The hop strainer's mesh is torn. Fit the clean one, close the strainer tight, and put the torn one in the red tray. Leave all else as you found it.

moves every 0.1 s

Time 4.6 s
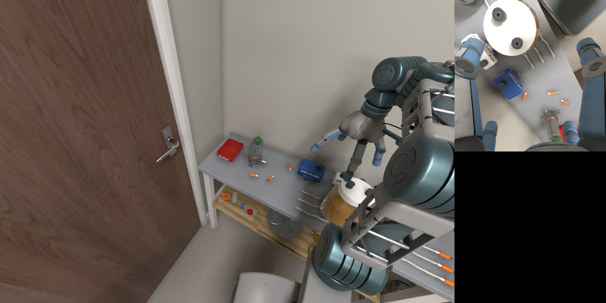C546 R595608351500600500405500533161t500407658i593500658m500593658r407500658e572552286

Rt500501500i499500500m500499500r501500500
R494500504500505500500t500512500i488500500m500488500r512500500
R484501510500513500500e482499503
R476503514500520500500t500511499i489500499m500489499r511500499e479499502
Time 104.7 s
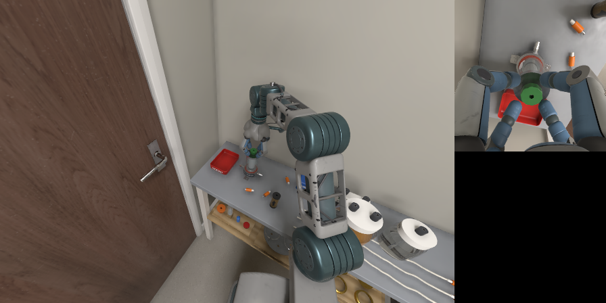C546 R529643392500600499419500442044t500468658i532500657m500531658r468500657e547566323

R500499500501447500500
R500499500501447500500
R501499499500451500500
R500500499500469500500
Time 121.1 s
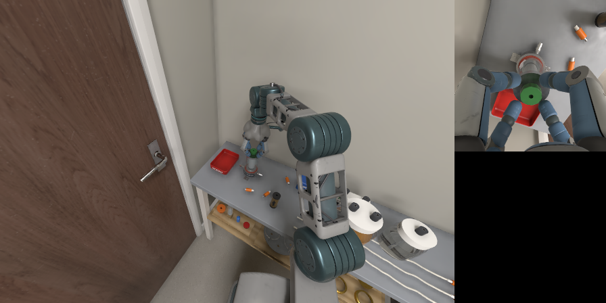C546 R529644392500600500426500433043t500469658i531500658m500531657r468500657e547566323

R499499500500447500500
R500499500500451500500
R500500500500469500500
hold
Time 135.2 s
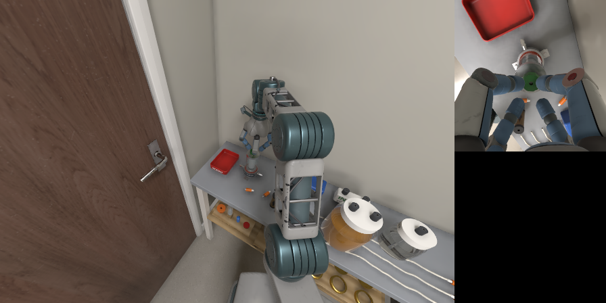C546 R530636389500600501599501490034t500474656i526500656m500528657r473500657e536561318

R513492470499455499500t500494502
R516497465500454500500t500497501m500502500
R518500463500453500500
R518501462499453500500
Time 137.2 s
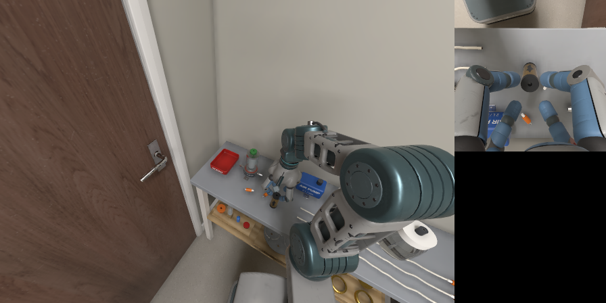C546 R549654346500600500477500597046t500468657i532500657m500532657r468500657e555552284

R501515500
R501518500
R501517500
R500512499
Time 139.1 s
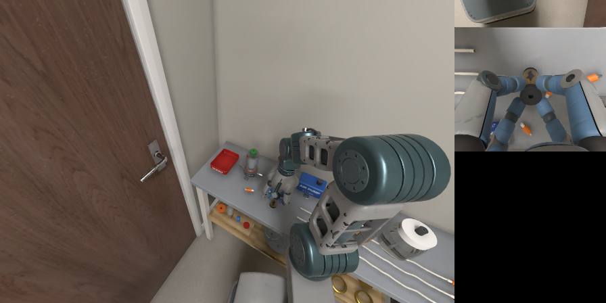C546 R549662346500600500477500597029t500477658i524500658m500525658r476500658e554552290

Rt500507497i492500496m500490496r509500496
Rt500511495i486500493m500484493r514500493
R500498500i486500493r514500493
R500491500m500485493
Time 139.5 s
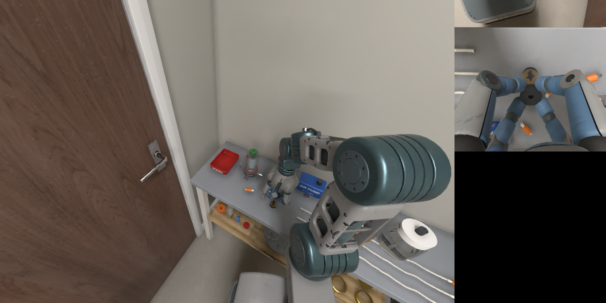C546 R549662346500600500477500597026t500479657i523500657m500524657r478500657e554552290

R500482500
R500469500
R499459501
R496452504
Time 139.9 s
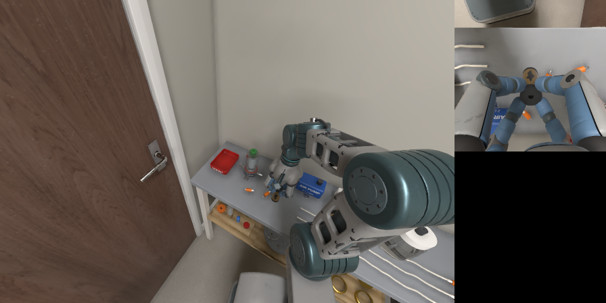C546 R549647347500600501477499597026t500479657i522500657m500524657r478500657e555552282

R491453510
R480467523
R469484534
R463495541
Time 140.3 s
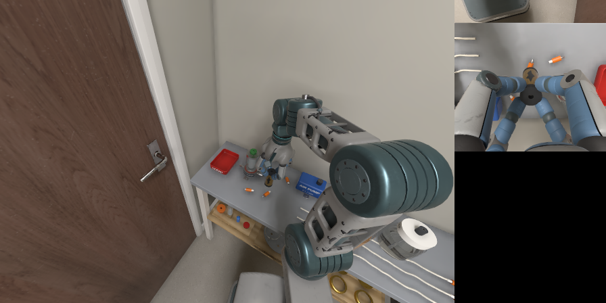C546 R539635357500600500477500597026t500479657i522500657m500524657r478500657e552552286

R462499541
R463501541
R463502541
R462501541
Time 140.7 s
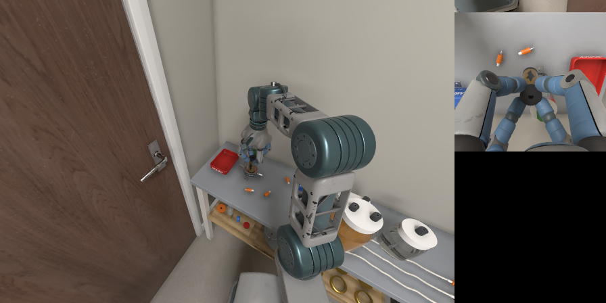C546 R523635375500600499477501597026t500479657i522500657m500524657r478500657e542555305

R462501541501499500500
R462501542
R463502542
R463502542
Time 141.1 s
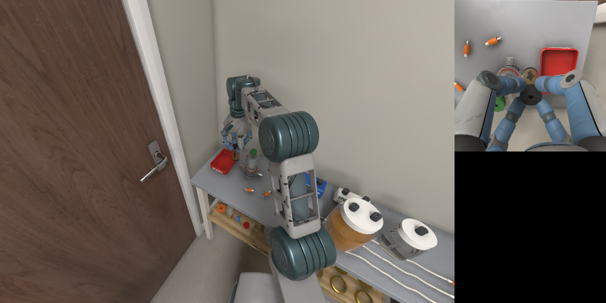C546 R507636392500600499476501597026t500479657i522500657m500524657r478500657e531565322

R464505539
R472519530
R482533520
R493534510
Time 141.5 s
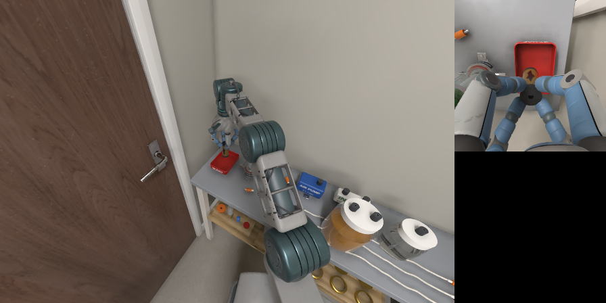C546 R497645404500600499476501597026t500479657i522500657m500524657r478500657e521580335

R498527504
R500517501
R500509500
R500504500
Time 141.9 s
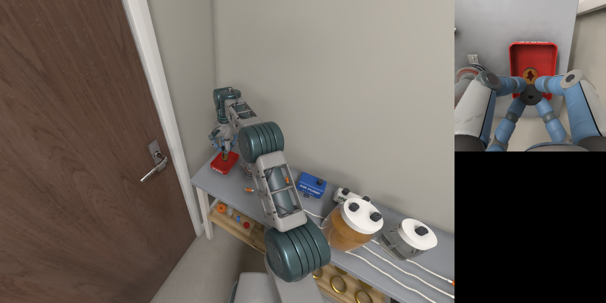C546 R496652404500600500476500597026t500479657i522500657m500524657r478500657e521581336

hold
hold
hold
R501509500
R501518500
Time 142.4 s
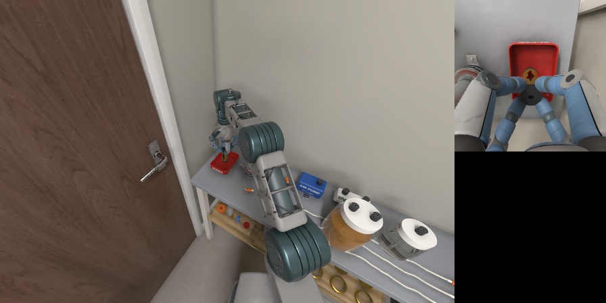C546 R497655404500600500476500597026t500479657i522500657m500524657r478500657e521582337

R500520500
R500517500
R500511500
R500507500
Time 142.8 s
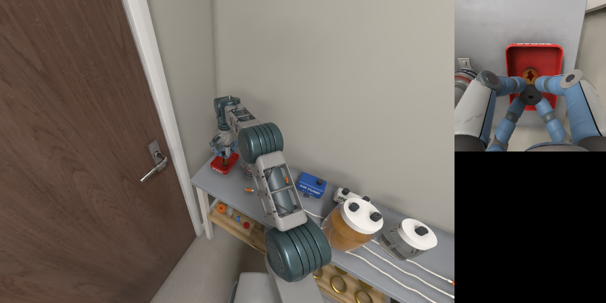C546 R497661404500600500476500597026t500479657i522500657m500524657r478500657e521583337

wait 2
R500501500
hold
Rt500507497i490500495m500489495r510500495
Rt500502499i497500498m500496498r503500498
R500500500t500499500i501500500m500501500r499500500
Rt500497500i503500500m500503500r497500500
Rt500495500i505500500m500505500r495500500
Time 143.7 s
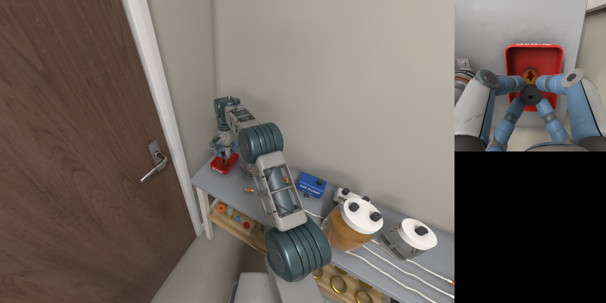C546 R497661404500600500476500597030t500477657i525500657m500526657r475500657e521583337

Rt500481500i518500500m500518500r482500500
Rt500479500i519500500m500519500r480500500
Rt500484500m500514500r485500500
Ri508500500
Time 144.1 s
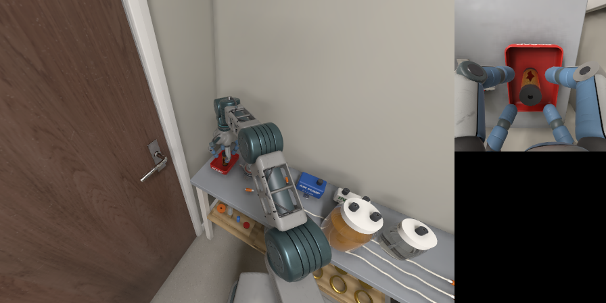C546 R497661404500600500476500597068t500456657i543500657m500543657r457500657e521583337

hold
R500498500
R500491500
R500481500
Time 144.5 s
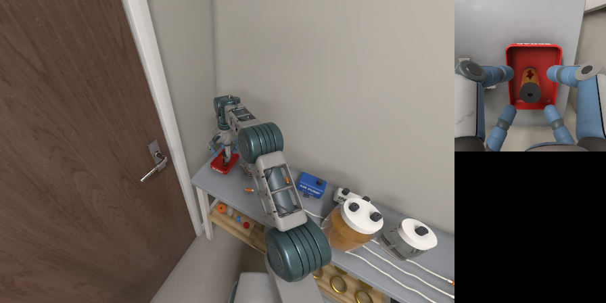C546 R497660404500600500476500597070t500455657i544500657m500544657r456500657e521583337

R501469499
R500461498
R499457492
R498458483
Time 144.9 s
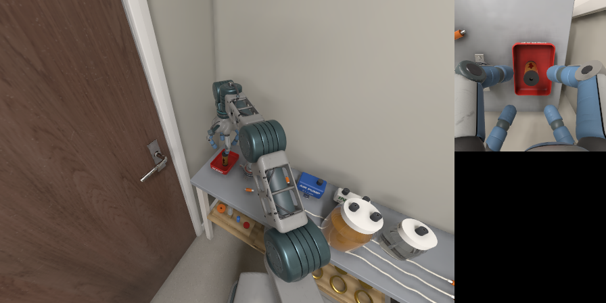C546 R496642402500600500476500597070t500455657i545500657m500544657r456500657e521579334

R497466474
R497476469
R497485473
R498490480
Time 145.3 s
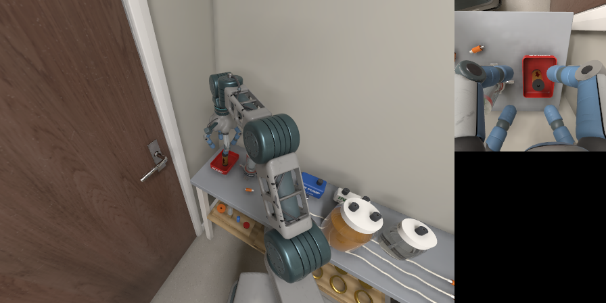C546 R495633391500600501476499597070t500455657i545500657m500544657r456500657e523568324

R499495488
R499497494
R500499497
hold
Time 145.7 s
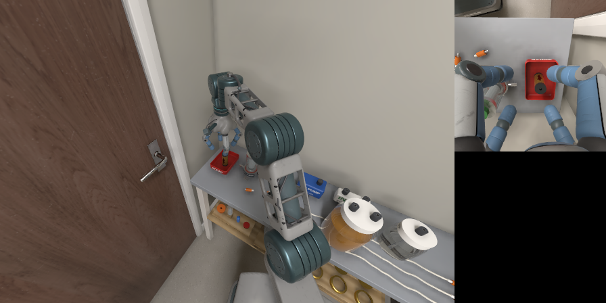C546 R495632388500600500476500597070t500455657i545500657m500544657r456500657e523565321

R500500500
hold
hold
hold
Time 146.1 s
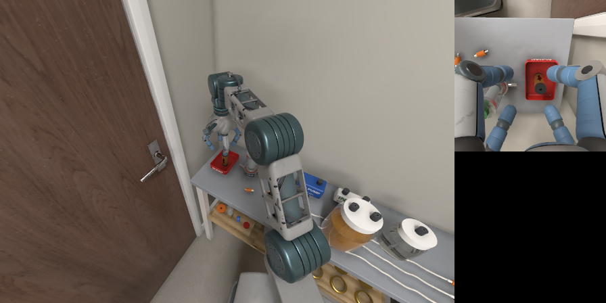C546 R495632388500600500476500597070t500455657i545500657m500544657r456500657e523566321

hold
hold
hold
hold
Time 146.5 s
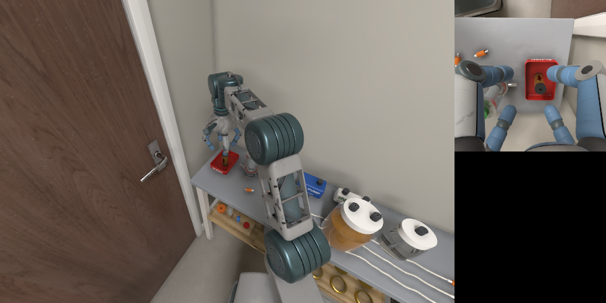C546 R495632388500600500476500597070t500455657i545500657m500544657r456500657e523566322

hold
hold
hold
hold
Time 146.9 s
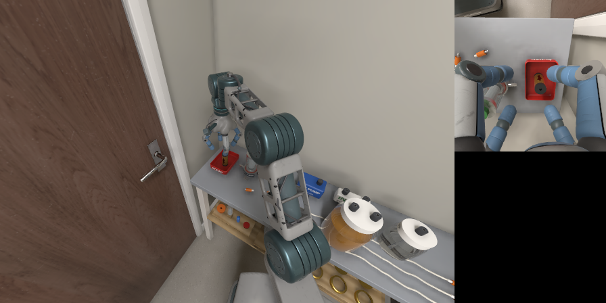C546 R495632388500600500476500597070t500455657i545500657m500544657r456500657e523566322

done
